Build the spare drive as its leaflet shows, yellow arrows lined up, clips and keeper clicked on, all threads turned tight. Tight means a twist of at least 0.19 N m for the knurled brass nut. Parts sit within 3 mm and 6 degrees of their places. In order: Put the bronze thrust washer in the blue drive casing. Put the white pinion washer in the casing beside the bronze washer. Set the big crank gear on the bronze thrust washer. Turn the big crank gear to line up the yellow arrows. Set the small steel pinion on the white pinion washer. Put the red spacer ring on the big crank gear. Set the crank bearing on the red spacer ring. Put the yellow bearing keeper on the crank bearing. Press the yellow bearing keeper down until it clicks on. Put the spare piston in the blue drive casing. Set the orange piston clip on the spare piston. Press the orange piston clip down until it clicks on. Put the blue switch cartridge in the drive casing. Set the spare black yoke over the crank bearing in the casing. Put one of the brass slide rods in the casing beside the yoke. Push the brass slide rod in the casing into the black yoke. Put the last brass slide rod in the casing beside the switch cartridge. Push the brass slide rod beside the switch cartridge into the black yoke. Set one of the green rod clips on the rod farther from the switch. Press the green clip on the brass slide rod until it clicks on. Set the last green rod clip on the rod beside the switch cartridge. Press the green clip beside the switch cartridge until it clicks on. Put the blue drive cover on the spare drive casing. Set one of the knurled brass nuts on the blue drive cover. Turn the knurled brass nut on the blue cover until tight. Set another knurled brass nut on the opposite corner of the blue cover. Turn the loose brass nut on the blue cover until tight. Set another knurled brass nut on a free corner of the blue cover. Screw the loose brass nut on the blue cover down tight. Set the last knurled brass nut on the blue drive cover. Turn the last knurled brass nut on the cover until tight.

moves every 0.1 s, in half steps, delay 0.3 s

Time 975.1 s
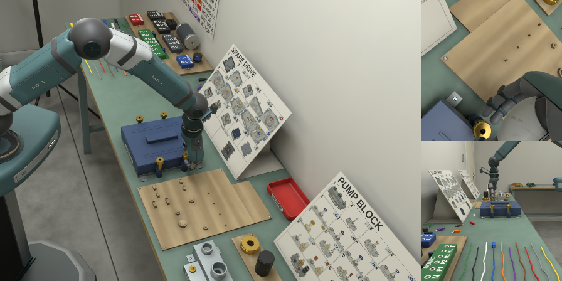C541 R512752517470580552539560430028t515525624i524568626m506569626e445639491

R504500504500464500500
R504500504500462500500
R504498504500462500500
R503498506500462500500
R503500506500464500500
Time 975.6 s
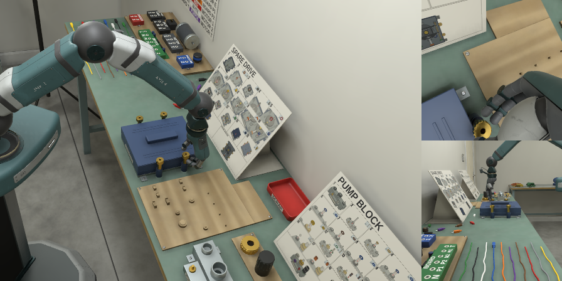C541 R512753518456580541558560445028t515525624i524568626m506569626e447641491

R503502506500464500500
R502502504500466500500
R498508502500478500500
R494514503
R490514503500498500500
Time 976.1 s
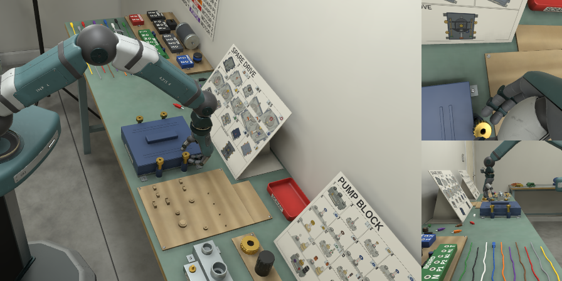C541 R513753518445580524573561468028t515525624i524568626m506569626e448644492

R490508503
hold
R498500500
hold
hold
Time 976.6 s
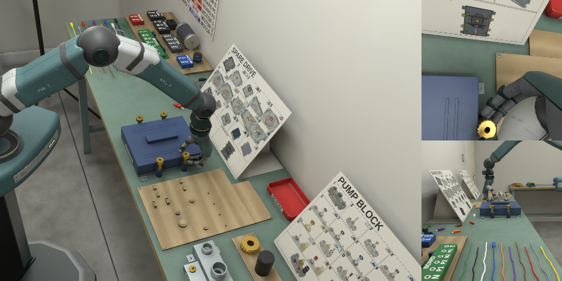C541 R511755519442580518576561475028t515525624i524568626m506569626e449645493

Rt500506501i500494500m500492500
Rt500511501m500489500
Rt500510500i500494500m500494500
Rt500503499i500496500m500497499
Rt502517494i499493497m500491495
Rt503528489i498488495m500485493
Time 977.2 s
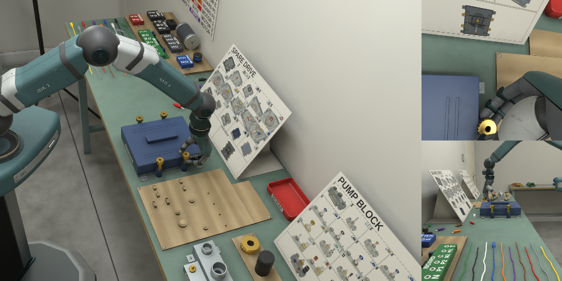C541 R511755519442580518576560475020t515528626i524562626m506564627e449644493

R498500500500504500500t503526491i498490496m500486494
R500500500500516500500t503529489i498489496m499485493
R498500498500530500500t504532487i497487495m499483492
R498500498500536500500t505536484i497486494m499481491
R500500496500538500500t507536484i497484494
R500500496500538500500
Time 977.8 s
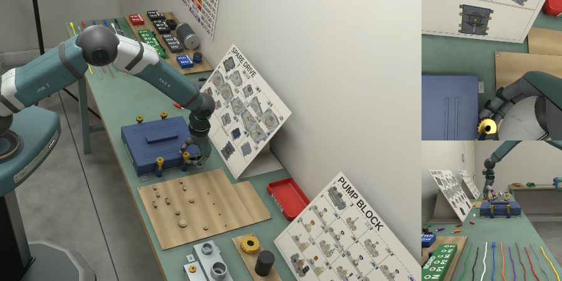C541 R511755519443580521575560472018t514529625i524560625m506564626e448644493

R500500496500538500500m501485493
R500500496500536502500i496483493
R500498496500534502500
hold
R502498496500508500500t510532486i496485494m501486494
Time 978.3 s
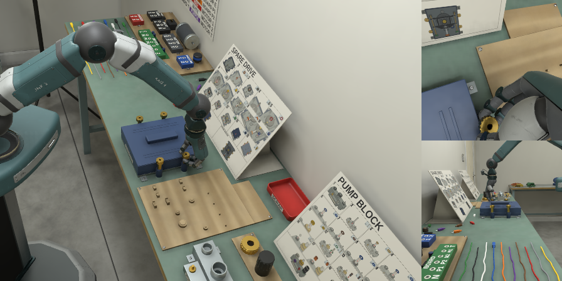C541 R510755519455580540560560447013t512532624i525560625m505560624e447641492

hold
Rt511530487m500487494
R504498498500504500500i495485494m500487494
R504498498500512500500t510529488
R502498496500518500500m500488495
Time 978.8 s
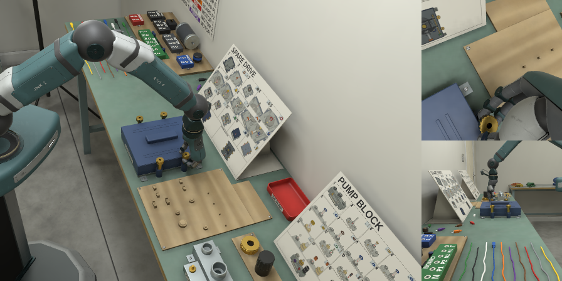C541 R510755519460580545554560441012t512533624i526560625m506560625e446641492

R504498496500514502500
hold
R504498496t512528488m501489495
hold
R504498496500504500500
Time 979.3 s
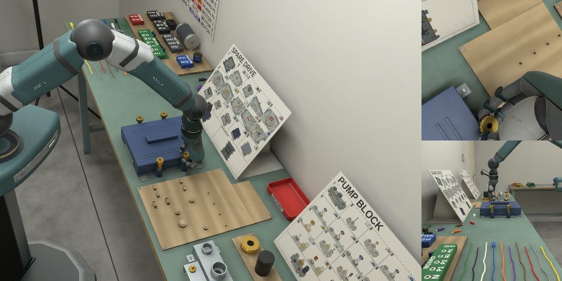C541 R510755519464580548548560436011t511533624i526560625m505560625e446640492

R504498496500512500500t512527489
R502498496500518500500
R502498496500514500500t513527489m500490496
hold
R504498496
hold
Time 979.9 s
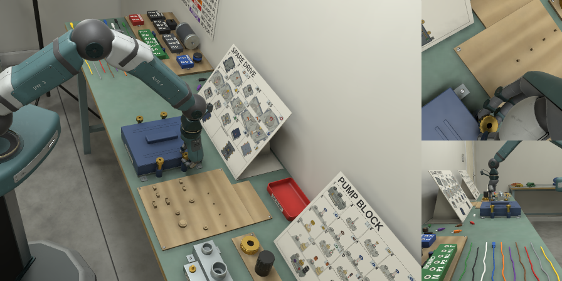C541 R510755519467580550544560433011t512533624i526560625m505560625e445640492

R504498496500504502500
R502498496500512502500
R502498496500520502500t515527489i495484493
hold
hold
R501498494500504500500
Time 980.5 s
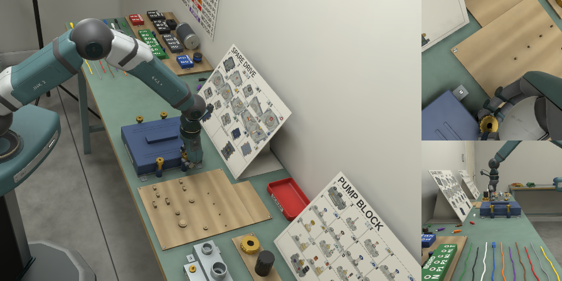C541 R510755519471580553539560430011t511533624i526560625m505560625e445639492

R501498494500512500500
R501498494500520502500
R501498494500516502500t516527488i495484493m501491496
hold
Rt507528488i495483493
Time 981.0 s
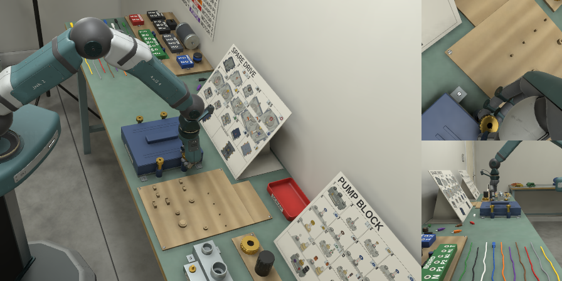C541 R510756519475580555535560428011t512533624i526559625m505559624e445639492

Rt498526489i495481492m501489496
Rt497520492i496486494m500491497
R502496496t499507498i498496498m500497499
Rt500499500i499502500m500501500
Rt501498500i500504500m500504500
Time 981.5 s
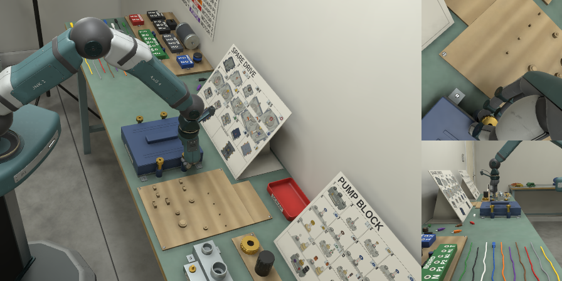C541 R510756519478580556530560426007t527536623i526558624m505559624e445639492

Rt501496499i500505500m500505500
Rt494493500i499507500m501508500
R500498498t491492501i499507501m501508501
Rt490495501i498504501m501504501
Rt494499501
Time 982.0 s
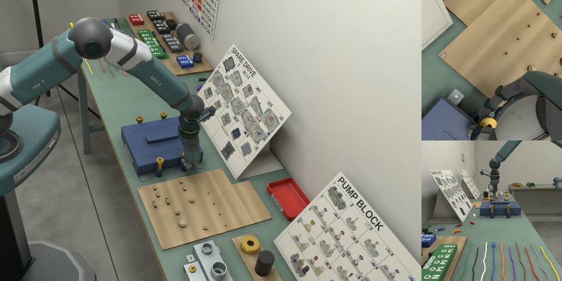C541 R510755519478580556529560426016t527531623i526562624m505562624e445639492

hold
hold
Rt499500500
hold
hold
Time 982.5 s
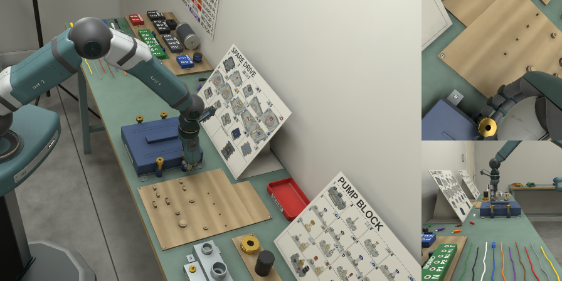C541 R510755519478580556529560426028t516525625i524569625m506569625e445639492

R504494496500502500500
R507484491
R505466491
R499450494
R489430495
R477420492t500494500i500505500m500505500
R454424486t500484500i500516500m500516500
R432436480
